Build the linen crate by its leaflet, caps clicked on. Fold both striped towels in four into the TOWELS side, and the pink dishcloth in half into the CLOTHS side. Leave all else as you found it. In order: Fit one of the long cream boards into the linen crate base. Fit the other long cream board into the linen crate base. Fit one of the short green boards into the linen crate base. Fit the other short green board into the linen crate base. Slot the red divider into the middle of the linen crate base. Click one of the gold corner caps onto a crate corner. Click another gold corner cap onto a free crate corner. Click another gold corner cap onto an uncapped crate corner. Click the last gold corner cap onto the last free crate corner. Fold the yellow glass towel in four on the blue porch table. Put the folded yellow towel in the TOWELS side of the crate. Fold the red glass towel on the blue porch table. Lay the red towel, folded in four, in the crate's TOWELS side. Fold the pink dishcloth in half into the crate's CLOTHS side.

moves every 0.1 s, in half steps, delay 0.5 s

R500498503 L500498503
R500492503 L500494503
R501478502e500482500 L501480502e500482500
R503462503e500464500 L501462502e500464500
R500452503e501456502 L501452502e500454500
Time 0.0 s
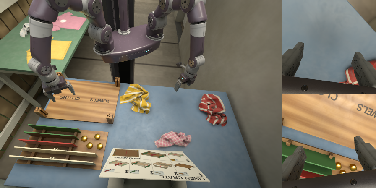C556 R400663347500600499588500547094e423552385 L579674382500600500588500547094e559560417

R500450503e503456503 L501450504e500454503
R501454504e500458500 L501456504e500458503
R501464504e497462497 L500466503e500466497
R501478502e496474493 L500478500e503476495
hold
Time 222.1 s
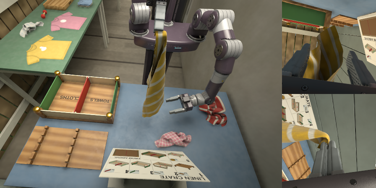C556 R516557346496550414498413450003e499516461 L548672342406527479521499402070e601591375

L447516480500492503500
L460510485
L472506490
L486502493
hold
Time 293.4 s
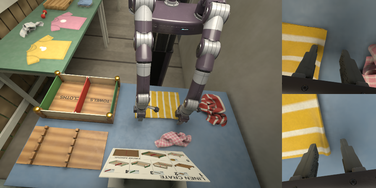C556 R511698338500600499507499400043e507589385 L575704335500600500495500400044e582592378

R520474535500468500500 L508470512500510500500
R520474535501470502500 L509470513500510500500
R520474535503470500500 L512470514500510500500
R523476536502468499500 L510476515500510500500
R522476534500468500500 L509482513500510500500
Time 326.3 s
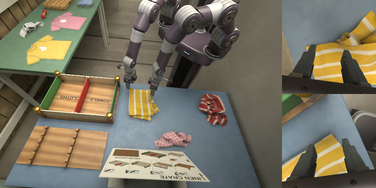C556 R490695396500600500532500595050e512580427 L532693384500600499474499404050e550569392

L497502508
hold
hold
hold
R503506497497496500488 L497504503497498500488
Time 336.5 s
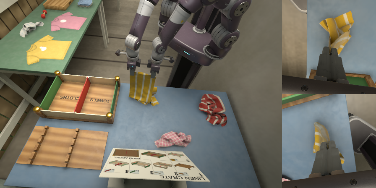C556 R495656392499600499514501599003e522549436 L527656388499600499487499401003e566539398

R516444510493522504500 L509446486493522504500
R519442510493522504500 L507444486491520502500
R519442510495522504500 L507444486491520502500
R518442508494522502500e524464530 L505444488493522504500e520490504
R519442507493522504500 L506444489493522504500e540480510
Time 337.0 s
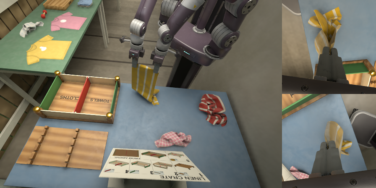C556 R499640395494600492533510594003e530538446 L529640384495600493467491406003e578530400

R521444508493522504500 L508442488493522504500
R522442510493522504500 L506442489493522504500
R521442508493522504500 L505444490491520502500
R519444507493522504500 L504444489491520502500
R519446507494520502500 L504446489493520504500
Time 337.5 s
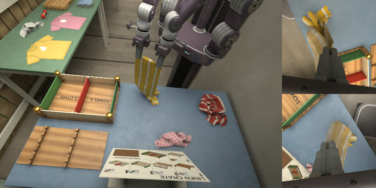C556 R503625397489598487551517584003e538529456 L531625380489599487449484416003e589523403

R514456504495516504500e509494516 L503458492493516504500e524482506
R511470504497512503500 L502472496496512501500e513484502
R507484502 L500486497
hold
L500500500498500501500
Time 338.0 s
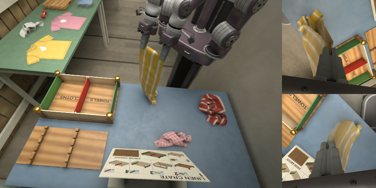C556 R509609399482597482567526570003e545524467 L532609377483597483434476429003e600519405

hold
hold
hold
L501498502
R500494500e500492500 L501494502
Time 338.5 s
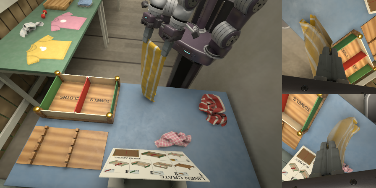C556 R511604400479596482571527565003e546522469 L532604376480596482429473435003e602517406

R500484500e499480498 L501482502e500484500
R501470502e500468500 L501470502e500472500
R501458502e501460502 L501460502e500462500
R501448502e501454502 L501448502e503456500
R501444502e501452504 L501444502e504454502
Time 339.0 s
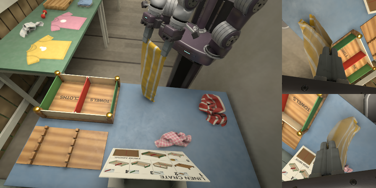C556 R511604400479596482571527565003e546522469 L532604376480596481429473435003e602516406

R501450502e500454503 L501450502e501456502
R501456502e500456500 L501456502e499456498
R501458502e500458500 L501458502e499456498
R501454502e501456502 L500454500e500456500
R501456502e500456500 L501456502e500458500
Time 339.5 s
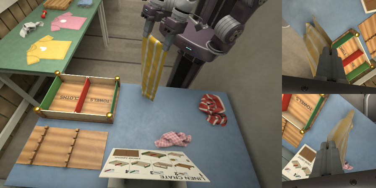C556 R511593400479596482571527565003e546511469 L532593376480596481429473435003e602506406

R501458502e500458500 L503458500e500458500
R501456502e500456500 L503456500e500456500
R501460502e499458498 L501460502e497458500
R500468500e499460496 L501468502e493458498
R500482500e497474497 L501482502e495474497
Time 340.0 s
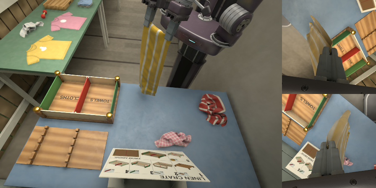C556 R511581400479596482571527565003e546499469 L532581376480596482429473435003e602493406

hold
hold
hold
hold
hold
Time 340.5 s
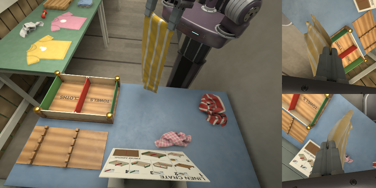C556 R511571400479596482571527565003e546488468 L532571376480596481429473435003e602483406

hold
R501498502
hold
hold
hold
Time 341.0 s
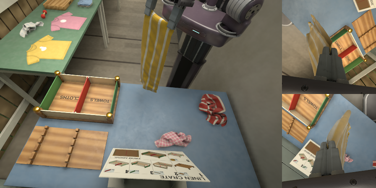C556 R511570400479596482571527565003e546488469 L532570376480596482429473435003e602483406

hold
hold
hold
hold
hold
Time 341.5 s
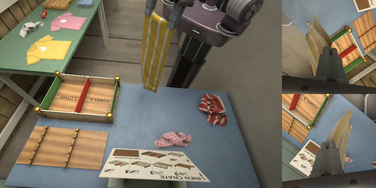C556 R511570400479596482571527565003e546488469 L532570376480596482429473435003e602483406

hold
hold
hold
hold
hold
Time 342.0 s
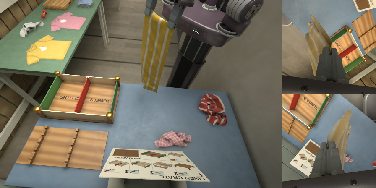C556 R511570400479596482571527565003e546488469 L532570376480596482429473435003e602483406

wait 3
B501498501
B502493504
B505486509
B508479514
B511472518
B513465522
B515459526
L496500501 B517454529
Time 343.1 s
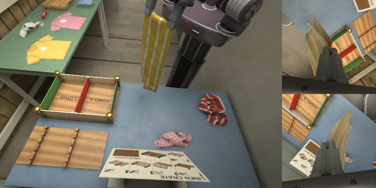C556 R510570400479596482570528566003e543488470 L532570376480596481430472434003e600483407

B520449532
B522445535
B523442537
B524439539
B525436541
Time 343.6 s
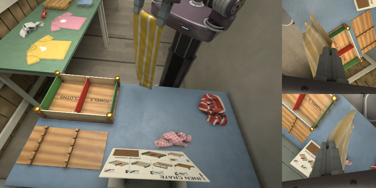C556 R494570402481596480564527572003e522488474 L519570381482596480436473428003e584483418

B526435542
B526436541
B525436541
B525437540
B524439539
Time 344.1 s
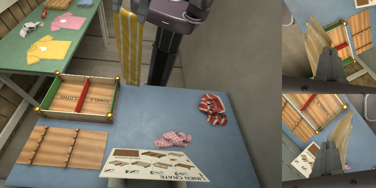C556 R471570403484596477553527581003e487488478 L498570385485596477448473419003e557483431

B523441538
B521445535
B519450532
B517456528
B515461525
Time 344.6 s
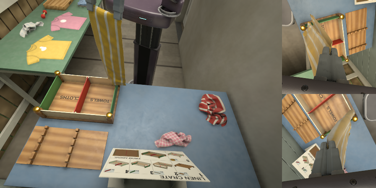C556 R445570399488596475539527588003e450488476 L475570386489596475461473412003e527483441

B513466522
B510473517
B507480512
B505487508
B502494504
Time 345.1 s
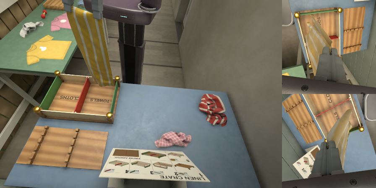C556 R426570394491596474529527592003e423488471 L457570384492596474471473408003e503483445

hold
hold
hold
hold
hold
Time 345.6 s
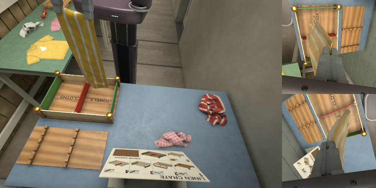C556 R419571391493596474525527593003e413488468 L451570383493596473476473407003e494483446

hold
hold
hold
hold
hold
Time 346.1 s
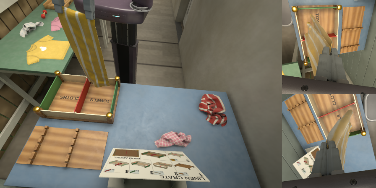C556 R420570392492596474525527593003e413488469 L452570383493596474476473407003e494483446

hold
hold
hold
hold
hold
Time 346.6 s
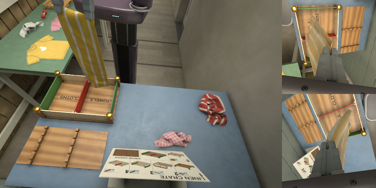C556 R420570392492596474525527593003e413488469 L452570383493596474476473407003e494483446

hold
hold
hold
hold
hold
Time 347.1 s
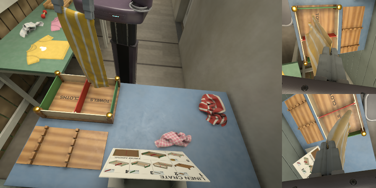C556 R420570392492596474525527593003e413488469 L452570383493596474476473407003e494483446

R501506504500496500500 L502506509500496500500
R502516509503494500500 L505516514503494500500
R502524511504492499500e502494490 L506524522504492499500e499504498
R503530513504488499500e501490486 L507530526504490499500
R505532512504488499500e502494485 L508532527504488499500e496500498
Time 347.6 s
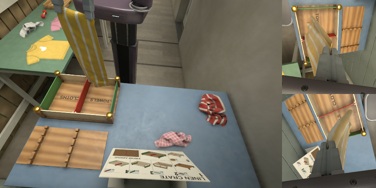C556 R420570392492596474525527593003e413488469 L452570383493596474476473407003e494483446

R505534512506488498500 L507532526506488500500
R505534512506488498500 L505532524507488499500
R504534510504488499500 L504534523506488498500
R502534509504490499500 L506536519504492499500
R502534509504494499500 L505534514506494500500
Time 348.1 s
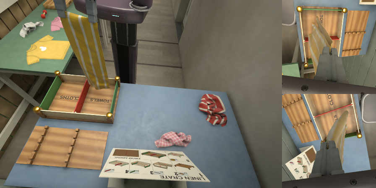C556 R421578394495597476517524596003e413487466 L453578388496597476483476404003e493483446

R504536507504496499500 L502536511506496500500
R502538506506496500500 L502536509506496500500
R500536503504496499500 L502536509506496500500
R500534503504496499500 L502536509504496499500
R501528504504498499500 L501526507503496500500
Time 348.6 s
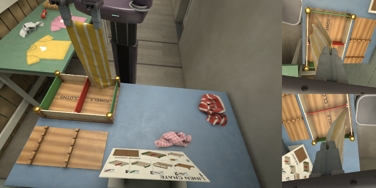C556 R422588396498598481508519598003e414489461 L454588394499598481492481402003e490485443

R501518504503498500500 L501518504503498500500
R501508504
hold
L501498504
R501498502
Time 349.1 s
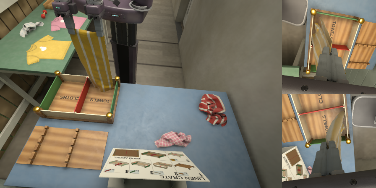C556 R422598397500599486505514599003e414492454 L454597395500599485496485401003e485488438

hold
hold
hold
R500498503
hold
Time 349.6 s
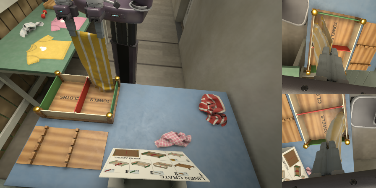C556 R422599397500599486504514599003e415493453 L455599396500599486496486401003e485489437

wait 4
R501506492 L501506492
R498512480503500500500 L500512479
R498520467 L501520467503500500500
R498526459503500500500 L498524459
R498528459 L497528457503500500500
R498528462502500499500 L500528460503500500500
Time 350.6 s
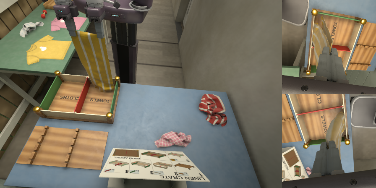C556 R422599396499599486504514599003e415493452 L455599395500599486496486401003e484489436

R497528463502500499500 L500528463503500500500
R498528464 L498528464
R499530466501500502500 L499530466500500500500
R499532466503500500500 L499532466502500499500
R499534466 L498534464
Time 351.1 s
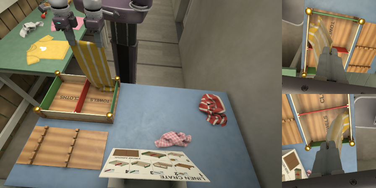C556 R422607385500599490505510599003e415500439 L454607384500599490495490401003e479495425

R499534466500500500500 L498532464501498502500
R498532467501500502500 L499532466501500502500
R498532467503500500500 L501534467502500499500
R498532467 L499534469502500499500
R498534467 L498532467501500502500
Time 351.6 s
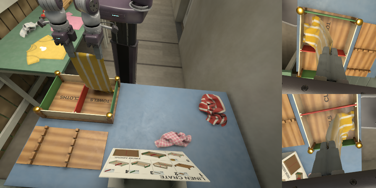C556 R421616375500600492505508600003e416509428 L454616373500600492495492400003e475503414

R498534467502500499500 L499534466501500502500
R499536469503500500500 L499534469503500500500
R499536469 L499536469
R499536469500498500500 L499536469
R498536470503498500500 L499536469502500499500
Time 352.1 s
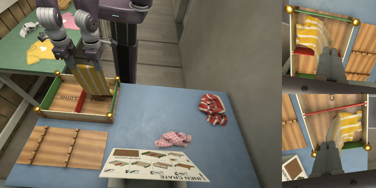C556 R421626365500600494505506600003e416521418 L453626363500600495496495400003e473513404

R498536470 L499536472503500500500
R498536470500500500500 L499536472
R498536470502500499500 L499536469500500500500
R498536470 L499536469502500499500
R499536472501502502500 L499534472503500500500
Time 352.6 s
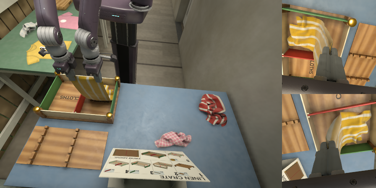C556 R420636355500600498504502600003e416534409 L453636354500600497495497400003e472525395

R499528477 L500528479
R499518487500500500500 L501518486
R499506496 L500506494
hold
hold
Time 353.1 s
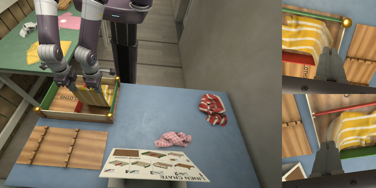C556 R420647346500600500504500600003e415551404 L452647344500600500495500400003e471539388

hold
hold
hold
hold
hold
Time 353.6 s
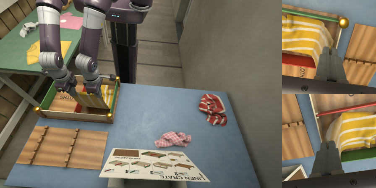C556 R420650343500600500504500600003e415556403 L452650342500600500495500400003e471542387

hold
hold
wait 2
R500488506 L498488507
R498476510 L498476510
R496464517497500500500 L496464514497500500500
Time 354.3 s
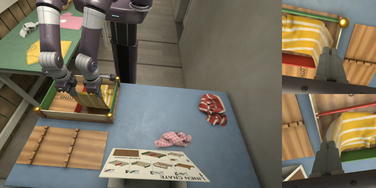C556 R420650343500600500505500600003e415556403 L452650342500600500495500400003e471542387

R496456520496500501500 L496456517496500498500
R495452518496500501500 L496454520496500498500
R495454518497500500500 L495454518497500500500
R495454515497500500500 L495454515497500500500
R495454512497500500500 L495454512497500500500
R495454512 L496454511
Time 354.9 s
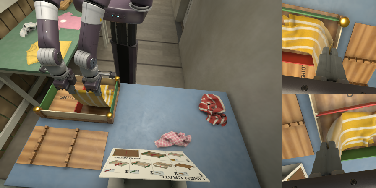C556 R419644345500600498505502600003e415546405 L452644344500600498495498400003e471535390

R495454510498498501500 L496456511498500501500
R497464508 L497464508
R498476507500500500500 L498476507
R500486503 L500488503
L500494500499500498500
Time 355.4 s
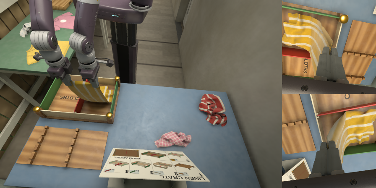C556 R418632349500600494505506600003e414533409 L450632348500600494495494400003e471523395

hold
hold
hold
L501498504
hold
